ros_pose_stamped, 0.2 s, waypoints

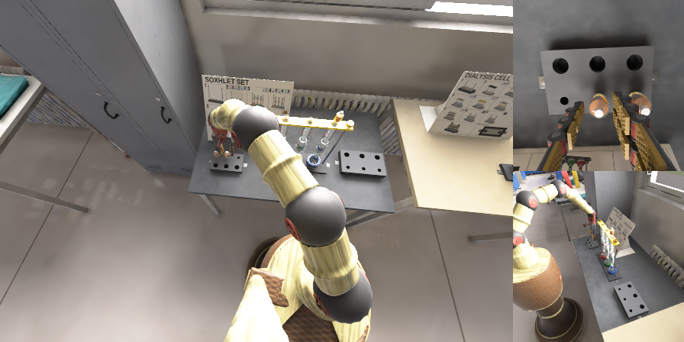R 505 524 797, 0 -1 -100, -19 98 0, 42. Base. Camera 36 217 1735, 40 12 -91, 29 -96 0
pose: {position: {x: 0.5049, y: 0.5242, z: 0.7971}, orientation: {x: 0.096, y: -0.995, z: 0.003, w: 0.002}}
gripper: {position: 0.0423}
base: {forward: 0.0000, left: 0.0000, turn_left: 0.000}

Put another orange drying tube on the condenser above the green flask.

pose: {position: {x: 0.5053, y: 0.5237, z: 0.7913}, orientation: {x: 0.096, y: -0.995, z: 0.001, w: 0.000}}
base: {forward: -0.0001, left: 0.0000, turn_left: 0.000}
